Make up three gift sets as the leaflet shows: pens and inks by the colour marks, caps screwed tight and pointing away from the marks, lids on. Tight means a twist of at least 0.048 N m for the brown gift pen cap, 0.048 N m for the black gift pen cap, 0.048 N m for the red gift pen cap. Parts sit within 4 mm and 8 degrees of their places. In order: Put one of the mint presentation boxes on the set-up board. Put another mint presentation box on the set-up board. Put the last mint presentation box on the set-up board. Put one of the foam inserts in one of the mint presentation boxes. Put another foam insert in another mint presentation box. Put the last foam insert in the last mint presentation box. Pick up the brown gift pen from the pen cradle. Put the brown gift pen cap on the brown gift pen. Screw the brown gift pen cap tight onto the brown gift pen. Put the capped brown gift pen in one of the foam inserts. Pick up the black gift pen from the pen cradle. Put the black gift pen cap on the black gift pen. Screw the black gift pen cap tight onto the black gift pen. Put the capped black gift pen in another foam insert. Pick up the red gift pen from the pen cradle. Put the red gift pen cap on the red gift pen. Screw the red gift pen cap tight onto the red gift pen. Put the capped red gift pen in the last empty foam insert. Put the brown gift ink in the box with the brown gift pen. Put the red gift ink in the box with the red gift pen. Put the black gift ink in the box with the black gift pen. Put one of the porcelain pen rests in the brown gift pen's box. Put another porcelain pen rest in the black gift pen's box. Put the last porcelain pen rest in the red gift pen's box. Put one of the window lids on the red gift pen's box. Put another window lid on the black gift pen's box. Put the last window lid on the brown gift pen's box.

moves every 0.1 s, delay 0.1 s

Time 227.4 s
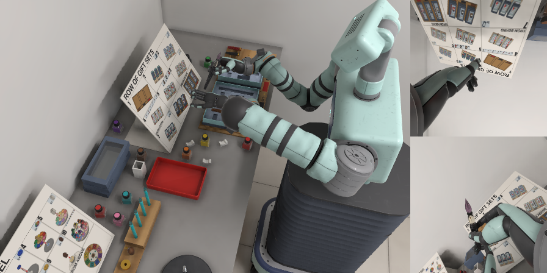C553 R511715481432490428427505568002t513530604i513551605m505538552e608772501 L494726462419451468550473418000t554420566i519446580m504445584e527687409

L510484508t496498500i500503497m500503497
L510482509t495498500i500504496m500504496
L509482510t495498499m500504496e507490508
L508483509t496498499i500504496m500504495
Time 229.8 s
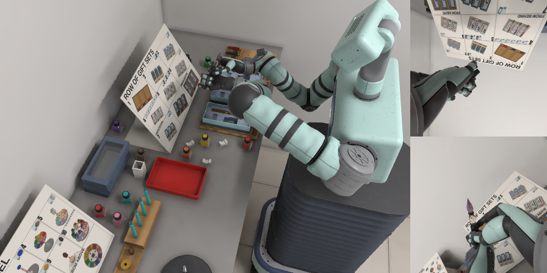C553 R511715481432490428427505568002t513530604i513551605m505538552e608772501 L500714470419452467550472418000t545416565i519458554m504459554e531680413

Rt501509498i502489497 Li500499497
Rt501505499i501493498 L499498500i500499497m500499496
Rm500500501 Li500499497
L499498499i500499497m500499496
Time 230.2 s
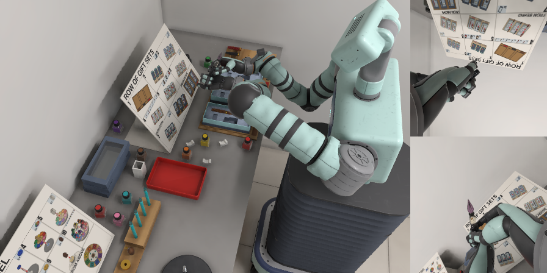C553 R511715481432490428427505568002t512530604i513552605m505538552e608772501 L499714471418452467549472418000t545416565i519459551m504460551e531680413

L499498499i500499497m500499496
Rm500500501 Li500499497
L500499499i500499497m500499496
Li500499497
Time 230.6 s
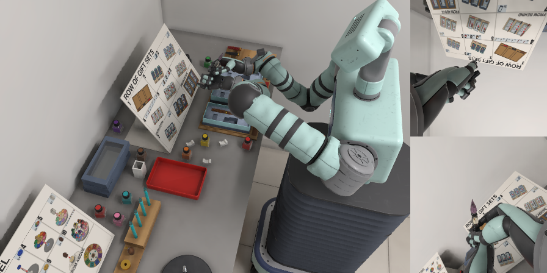C553 R511715480432490428427505568002t513530604i513551605m505538553e608772501 L498714471419452467550472418000t545416565i519460549m504461548e531679413

L500498499m500498497
Lm500498497
Rt500505498
Rt500502499i500498500
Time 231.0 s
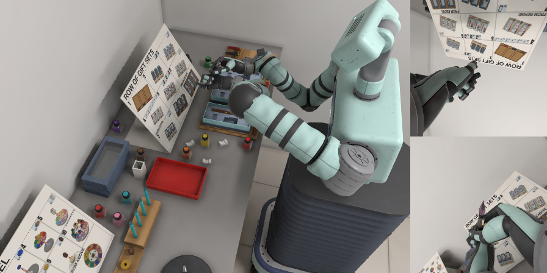C553 R511715480432490428427505568000t514533604i514547604m505538554e608772501 L498714471419452467550472418000t545416565i519461547m504462545e531680414

Rt500501500i500499500
Rt500498501i500501500
Rt500498501i500502500
Rt500497500i500503500
Rt500497500i500503500
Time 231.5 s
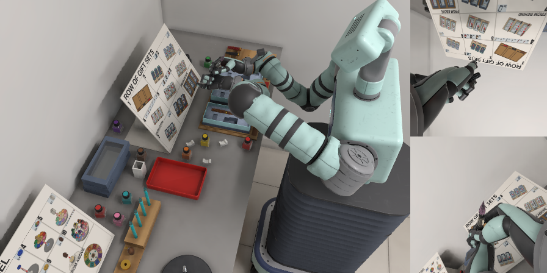C553 R511715480432490428427505568000t514532604i514548604m505538554e608772501 L498714471419452467550472418000t545416565i519461547m504462545e531680414

Rt500492500i500507500m500500501
Rt499491501i499508501m500499504
Rt499492500m500500504
Rt499495500m500499506
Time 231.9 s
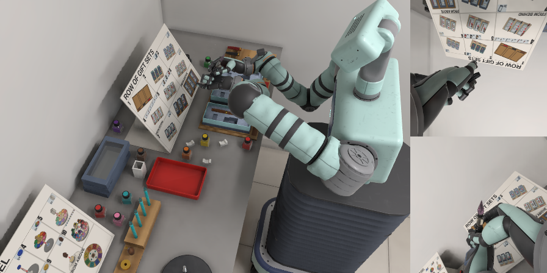C553 R511715480432490428427505568007t513526604i514554604m505537555e608772501 L498714471419452467550472418000t545416565i519461547m504462545e531680414

Rt500497500i500502500m500499504
Ri500501500m500499503
R501499499m500500502
R504499502
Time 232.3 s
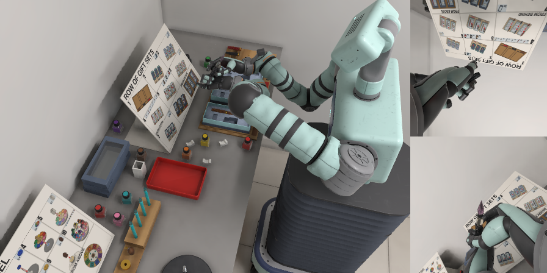C553 R511715480432490428427505568014t513521604i513558605m505536561e609772501 L498714471419452467550472418000t545416565i519461547m504462545e531680414

R507499506
R512501512501501499500
R515504519503502498500t500501500i500499500m500500501
R514508524506504495500t500504499i500497499m500501500
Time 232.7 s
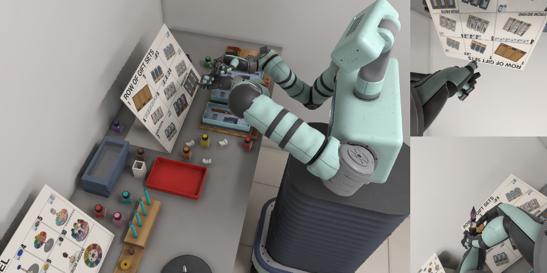C553 R514716485431492428428506569014t513520604i513558605m505536562e612772504 L498714471419452467550472418000t545416565i519461547m504462545e531680414

R512511528509506491500t500501500i500499500m500500501
R510514530512508487500t500504499i500497499m499500500
R509516531514510486500t501509498i501492498m500500498
R508517532513510485500t500498501i500501501m500501500
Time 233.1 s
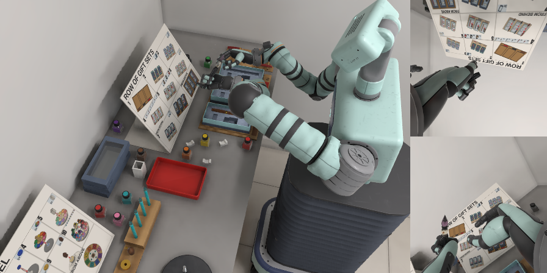C553 R519723498424514436436505577010t513523604i513556604m505536562e619769514 L498714471419452467550472418000t545416565i519461547m504462545e531680413

R507517532512510484500t500496501m500500501
R507517532512510483500
R507517532512510482500
R507516531511510482500
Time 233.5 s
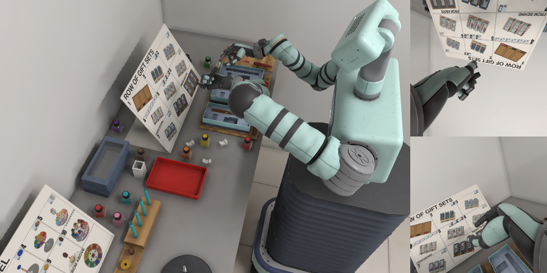C553 R522732514423543453450505586012t513522604i513557606m505536563e621765523 L498714471419452467550472418000t545416565i519461547m504462545e531680413

R506517531510510482500
R506517532509511482500
R506517532509511481500
R506517531508510481500
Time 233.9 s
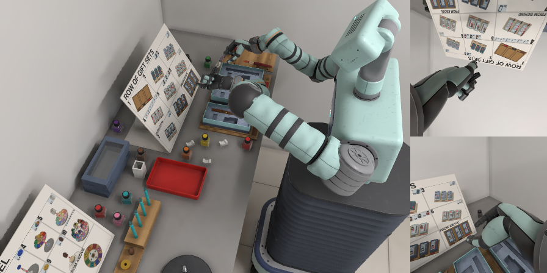C553 R525741529433568472465504594013t513521604i513558606m505536563e620760530 L498714471419452467550472418000t545416565i519461547m504462545e531680413

R505518531507510481500e489488511
R505518531506510480500
R506517532505511480500
R505517532504511480500
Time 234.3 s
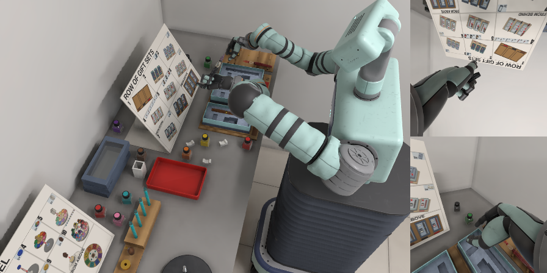C553 R529752546456589490483503598013t513521604i513558606m505536563e614754535 L498714471419452467550472418000t545416565i519461547m504462545e531679413

R504518531504510480500
R505518531503510480500
R505518532502511480500
R504519532501510480500
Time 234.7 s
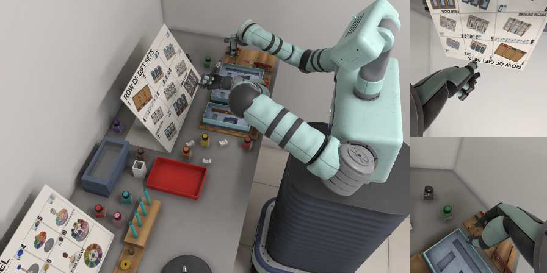C553 R532760560481598497497503600013t513521604i513558606m505536563e608752535 L498714471419452467550472418000t545416565i519461547m504462545e531679413

R504520532501510480500e478485505
R504519533500511480500
R504519533499510481500
R504519531498509482500
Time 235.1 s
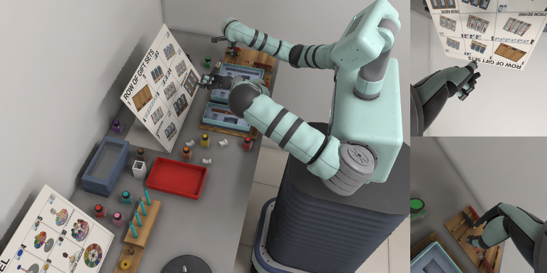C553 R534770575512599497514502599013t513521604i513558606m505536563e598746537 L498714471419452467550472418000t545416565i519461547m504462545e531679413

R504517528498509484500
R504512520499507488500
R503506512500504493500
R502501505500502497500
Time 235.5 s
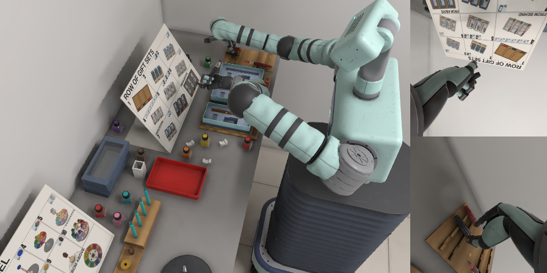C553 R537777587534594490527501596013t513521604i513558606m505536563e585735537 L498714471419452467550472418000t545416565i519461547m504462545e531679413

hold
R501498499
hold
hold
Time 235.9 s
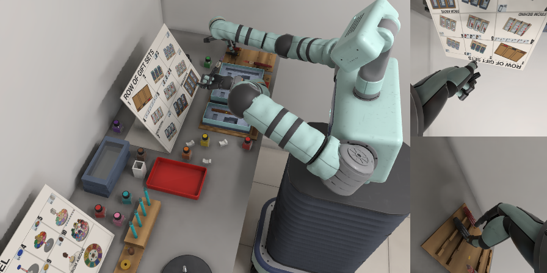C553 R537777587534593490527501596013t513521604i513558606m505536563e584734537 L498714471419452467550472418000t545416565i519461547m504462545e531679413

hold
hold
R501497497
R502497497
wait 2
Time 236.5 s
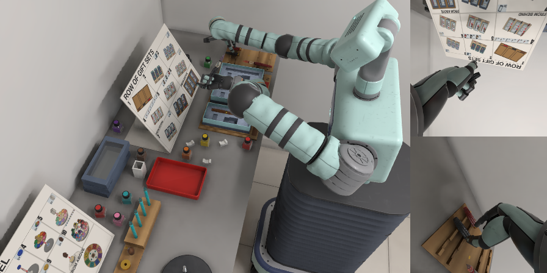C553 R537777587534593490527500596013t513521604i513558606m505536563e584735537 L498714471419452467550472418000t545416565i519461547m504462545e531679413

hold
R502501498
R502505497501499500500
R502509497501499499500
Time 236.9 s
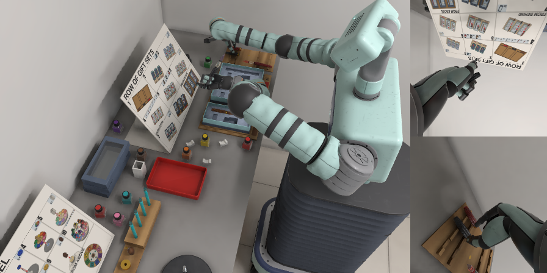C553 R537779587534593491526500596013t513521604i513558606m505536563e585735537 L498714471419452467550472418000t545416565i519461547m504462545e531679413

R502511497
R502509497
R501505498
hold
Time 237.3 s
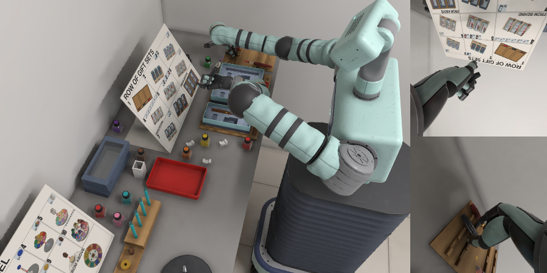C553 R537783587535593491526499597013t513521604i513558606m505536563e585736536 L498714471419452467550472418000t545416565i519461547m504462545e531679413

hold
hold
Rt500506500i500494500
hold
Ri500493500
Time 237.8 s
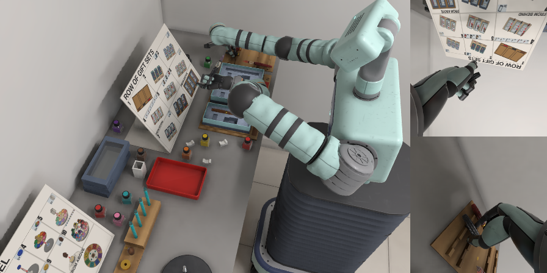C553 R537783587535593491526500597009t513524605i513555606m505536563e584736536 L498714471419452467550472418000t545416565i519461547m504462545e531679413

Rt499504500i500493500
Rt499504500
Rt500503499i500495498
Rt501507497i501492496m500500498
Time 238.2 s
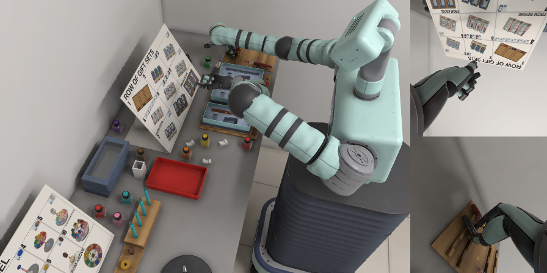C553 R537783587535593491526500597004t512527605i513550606m505536563e584736536 L498714471419452467550472418000t545416565i519461547m504462545e531679413

Rt502512496i502488495m500500497
Rt502513496
Rm500500497
Rm500500497
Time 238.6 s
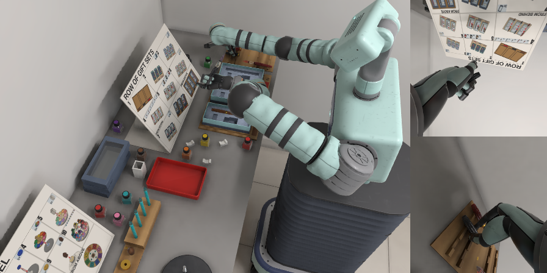C553 R537783587535593491526500597003t513527604i513549605m505537560e584736536 L498714471419452467550472418000t545416565i519461547m504462545e531679413

hold
Rm500500497
R502496498
R502493498
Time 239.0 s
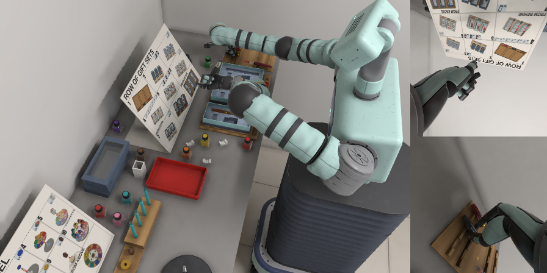C553 R537783587535593491526500597002t513528604i513549605m505537557e584736536 L498714471419452467550472418000t545416565i519461547m504462545e531679413

R502486498m500500498
R501475498499500500500
R500467498499500502500e500493504
R499462497500501504500m500501498e500493504 L501499498499499499500
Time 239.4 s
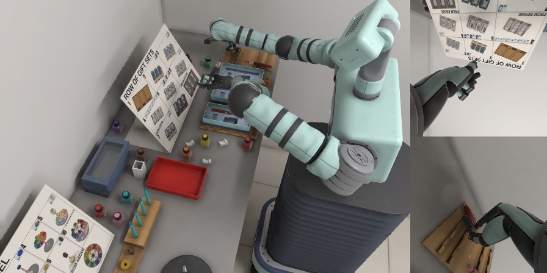C553 R537776587534593490526501597002t513528604i513549605m505537555e585736537 L498714471419452467550472418000t545416565i519461547m504462545e531679413

R494465495502501508500e500496502 L501500499497496497500
R486474493503501515500e502500502 L500500500494494494500
R480483491504501522500e507503503 L498501500491492491500
R475488490505500526500e512505505 L498502500489491489500
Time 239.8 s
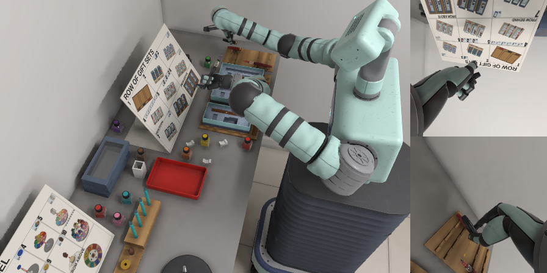C553 R532764585517598493527502596003t513528604i513549605m505538553e586735538 L498715471418455465553463424000t545416565i519461547m504462545e532679414

R473489490505498528500 L499502500488492488500
R472488489505495529500 L499502500488492487500
R471484489506494529500 L498502501489493487500
R472482488506492529500 L499503501489495486500
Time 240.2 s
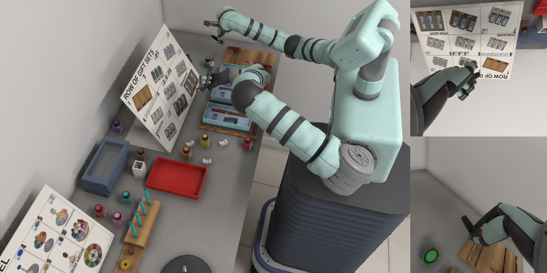C553 R518759581475597501521504598003t513528604i513549605m505538553e593738541 L496717472415464462553440440000t545416565i519461547m504462545e533678416

R473481487507490528500 L499503500489496485500
R474479486507489528500 L499503500489497485500
R475476484507487527500 L499503500490498484500
R476475482507485526500e515501504 L499503500490500484500
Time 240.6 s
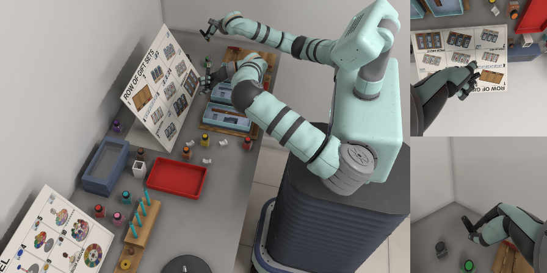C553 R504750576438578504506500600003t513528604i513549605m505538553e600740542 L495720473411476462540420455000t545416565i519461547m504462545e533679416

R478474480507484526500e514501504 L499503500491501484500
R481473478508483525500 L500503500492502484500
R484473475508482524500 L500504501492503484500
R486472473507480523500 L500503501493503483500
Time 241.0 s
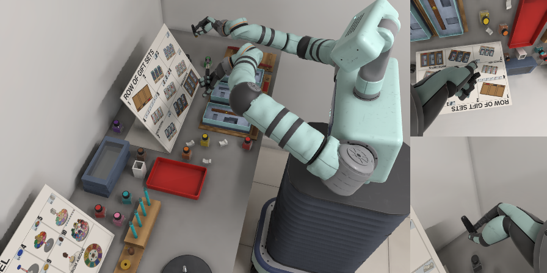C553 R494738567414550493484486598003t513528604i513549605m505538553e606741544 L495722474406494466518407467000t545416565i519461547m504462545e532680415

R488474471507479522500 L501503501494504483500
R491474470507478521500 L501503501494506484500
R494475468506477520500 L500503501495507484500
R498477467506477520500 L501503501497507483500
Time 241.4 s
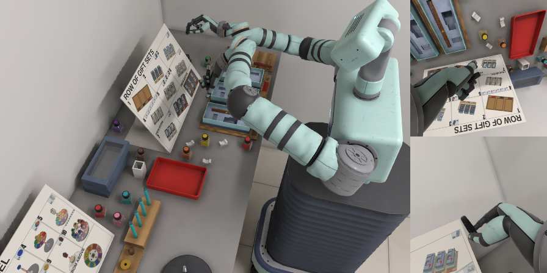C553 R488726554408524468462468587002t513528604i513549605m505538553e608743543 L494725475405515473491403477000t545416565i519461547m504462545e530682413

R501479466506476519500 L501503501497508484500
R503480465506475517500 L501503502498509484500
R506481465505474516500 L501502502499509484500
R509483466504473515500 L501502502500509485500
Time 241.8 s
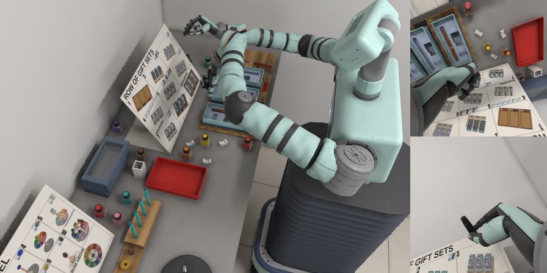C553 R489716538422504438445449566002t513528604i513549605m505538553e608740545 L495728477409538483464408484000t545416565i519461547m504462545e528684411

R511485467504472513500e484486503 L501502502502510485500
R514487468504472512500e482487501 L501502502503511485500
R516489468503471511500 L501501502503511485500
R518489471503471510500 L502501503504511486500
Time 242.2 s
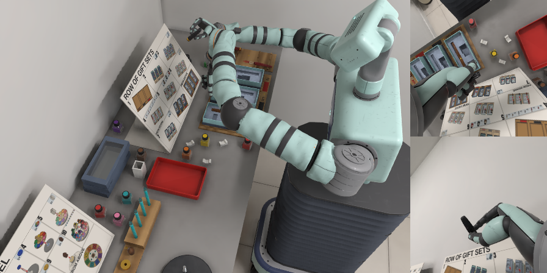C553 R495710523453496412435434538002t513528604i513549605m505538553e602734547 L495730479419559498442419489000t545416565i519461547m504462545e526688409

R520490474502471508500 L502501503506512486500
R521492476501470507500 L501500503507512487500
R521493478501470506500 L501500503508512488500
R522492481500469504500 L501500502509512488500
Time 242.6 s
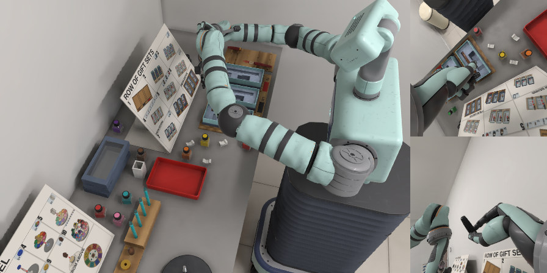C553 R506706511501495400434425503000t514534603i514543603m505538553e591728545 L496732482437575520423436496000t545416565i519461547m504462545e524693406

R522492485500470502500i501494498 L501499502510511489500
R521493487499471501500t499496502i499504502m500499509 L500498503510511490500
R518494490499476500500t499496501i499504501 L501498502509509491500
R513495493499483500500t500502499i500498499m500499506 L501499501507506494500
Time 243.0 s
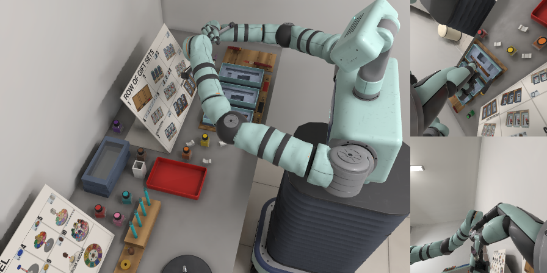C553 R515704506538493408439423480000t513533603i514544604m505537557e584725542 L496732485452579538414448501000t545416565i519461547m504462545e523696405

R508496496500490500500t500499500i500501500m500500503 L501498500504504497500
Rt500503499i500497499m500500501
R502498498500499500500t500507498i501494498m500500498
Rt501509497i502491497
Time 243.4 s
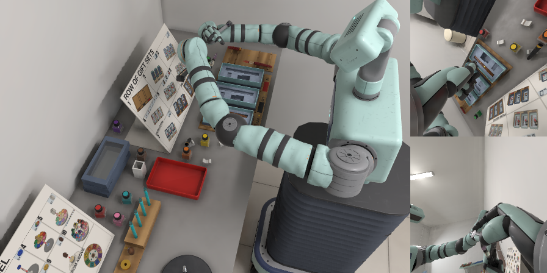C553 R517704505549493413441424473000t513533603i514544604m505536562e580724540 L497732485458579544412452503000t545416565i519461547m504462545e523698404

Rt501506498i501494498m500500497
Rt500499501i500501501m500500497
L503497496500499500500
Rm500500498 L507494493499496499500
